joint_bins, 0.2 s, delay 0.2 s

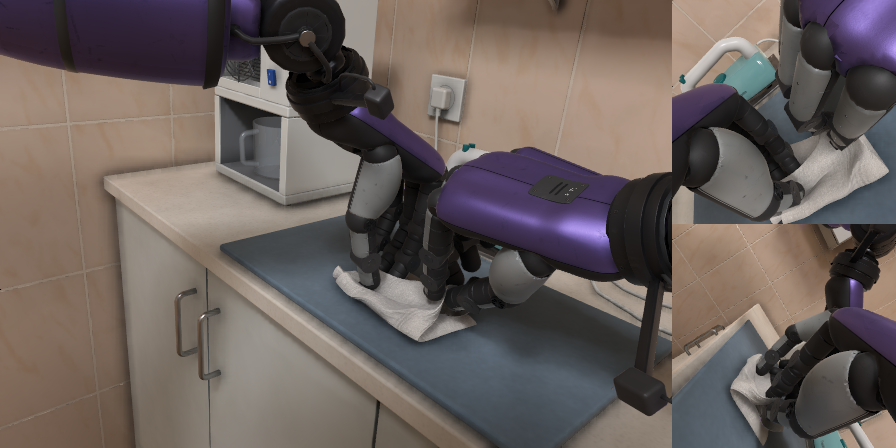R joints -30 119 14 126 133 17 -57, 755 -362 907, 58 13 -80, 48 75 47, 0, tips 26 69 218, 37 92 221, 7 88 220, -22 88 213, -48 92 191. L joints 100 -8 -93 61 -102 57 -152, 834 -285 883, -1 4 -100, -69 72 4, 12, tips 27 -62 218, 37 -99 220, 7 -100 219, -22 -99 213, -49 -100 191. Torso joints 337. Camera 169 -256 1204, 93 5 -37, 8 -99 7

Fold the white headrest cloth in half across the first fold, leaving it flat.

128 128 128 128 128 128 128 0 128 128 128 128 128 128 128 128 128 128 128 128 128 128 128 128 130 127 133 125 126 132 0 128 124 128 127 132 128 128 131 128 128 131 128 127 130 128 128
